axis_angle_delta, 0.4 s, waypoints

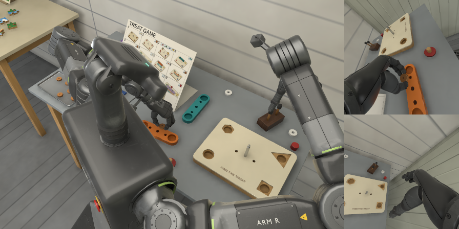R 455 -111 459, 0 0 -100, 100 0 0, 96, tips 15 -12 123, 21 106 124, 4 106 125, -13 107 122, -28 104 102. L 261 249 84, 0 0 -100, -67 74 0, 22, tips 15 -27 125, 24 -63 126, 7 -64 126, -10 -41 61, -21 -40 55. Base. Camera -97 -394 1010, 35 55 -76, 85 -53 1

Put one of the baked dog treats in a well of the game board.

right position: 0.1 -0.1 0.0; rotation: 0.93 0.34 0.13 0.1
left position: 7.8 -13.8 0.4; rotation: -0.01 0.00 -1.00 21.6; gripper: 0.7; thumb: 0.0 -0.5 -0.1; index: -0.1 0.3 -0.1; middle: 0.0 0.2 -0.1; ring: 0.0 0.0 0.0; little: 0.0 0.0 0.0
base: 0.0 0.0 0.0
